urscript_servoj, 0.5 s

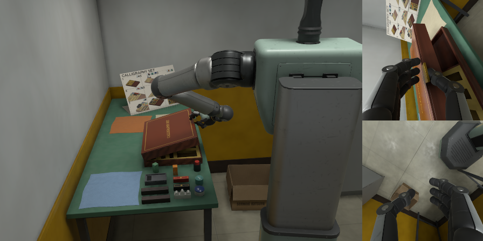R joints 86 47 -110 106 -68 -9 8, 470 -246 134, 0 0 -100, -77 64 0, 30, tips 0 -25 145, 23 23 147, 0 23 146, -23 23 146. L joints 58 53 -102 105 0 -94 132, 577 386 166, 61 66 -43, -19 -40 -90, 13, tips 0 17 145, 23 -13 146, 0 -14 146, -23 -13 146. Torso joints 867. Base. Camera -906 260 858, 90 12 -42, 12 -99 -4
servoj([1.4958, 0.8169, -1.9189, 1.8572, -1.1921, -0.1596, 0.1466]) # right
rq_move(194) # right
set_thumb([0.000, -0.025, 0.145]) # right
set_index([0.023, 0.023, 0.147]) # right
set_middle([0.000, 0.023, 0.146]) # right
set_ring([-0.023, 0.023, 0.146]) # right
servoj([1.0200, 0.9186, -1.7803, 1.8387, 0.0059, -1.6404, 2.3013]) # left
rq_move(229) # left
set_thumb([0.000, 0.017, 0.145]) # left
set_index([0.023, -0.013, 0.146]) # left
set_middle([0.000, -0.014, 0.146]) # left
set_ring([-0.023, -0.013, 0.146]) # left
set_torso([0.867])
set_base([0.000, 0.000, 0.0000])

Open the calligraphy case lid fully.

servoj([1.4955, 0.8162, -1.9190, 1.8563, -1.1920, -0.1598, 0.1466]) # right
set_index([0.023, 0.023, 0.146]) # right
set_middle([0.000, 0.023, 0.147]) # right
set_ring([-0.023, 0.022, 0.146]) # right
servoj([0.7458, 1.1270, -1.3326, 2.0273, 0.1598, -1.5415, 2.0848]) # left
rq_move(225) # left
set_thumb([0.000, 0.017, 0.144]) # left
set_index([0.023, -0.015, 0.147]) # left
set_middle([0.000, -0.015, 0.147]) # left
set_ring([-0.023, -0.015, 0.147]) # left
set_base([0.000, 0.000, -0.0004])
